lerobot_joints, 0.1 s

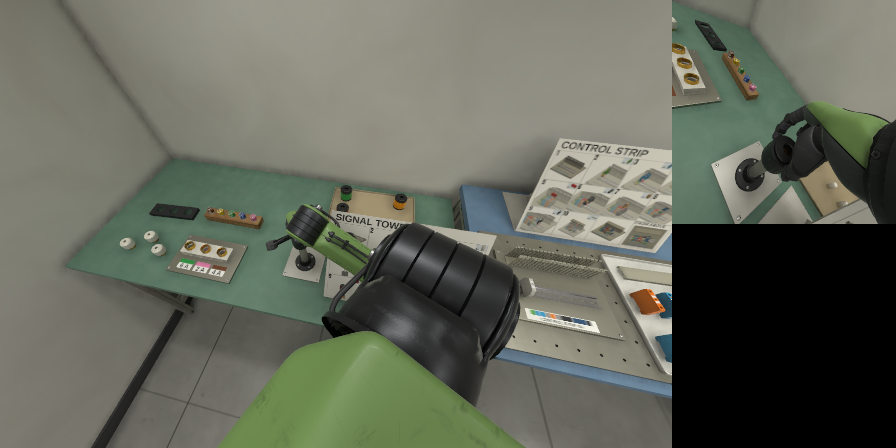R joints -5 23 135 -99 40, 402 -275 167, 0 0 -100, 85 -53 0, 20, tips -2 23 125, 33 70 126, 6 45 69, -10 42 62. Torso joints 749. Base. Head -52 54. Camera 95 -58 734, 36 -46 -81, -79 -61 0
{"j1.pos": -5.4, "j2.pos": 23.0, "j3.pos": 135.2, "j4.pos": -99.5, "j5.pos": 40.5, "grip.pos": 20, "thumb_x.pos": -2.4, "thumb_y.pos": 22.7, "thumb_z.pos": 124.7, "index_x.pos": 33.3, "index_y.pos": 69.8, "index_z.pos": 125.8, "middle_x.pos": 6.4, "middle_y.pos": 45.0, "middle_z.pos": 69.2, "ring_x.pos": -10.0, "ring_y.pos": 41.9, "ring_z.pos": 61.6, "t1.pos": 748.6, "forward.pos": 0.0, "left.pos": 0.0, "turn_left.pos": 0.0, "pan.pos": -52.1, "tilt.pos": 54.0}

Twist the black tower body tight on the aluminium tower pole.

{"j1.pos": -5.3, "j2.pos": 23.0, "j3.pos": 135.1, "j4.pos": -99.6, "j5.pos": 40.4, "grip.pos": 8, "thumb_x.pos": 10.6, "thumb_y.pos": 31.7, "thumb_z.pos": 123.7, "index_x.pos": 23.4, "index_y.pos": 60.8, "index_z.pos": 122.8, "middle_x.pos": 6.4, "middle_y.pos": 45.0, "middle_z.pos": 69.3, "ring_x.pos": -10.0, "ring_y.pos": 41.9, "ring_z.pos": 61.7, "t1.pos": 748.6, "forward.pos": 0.0, "left.pos": 0.0, "turn_left.pos": 0.0, "pan.pos": -51.9, "tilt.pos": 54.0}
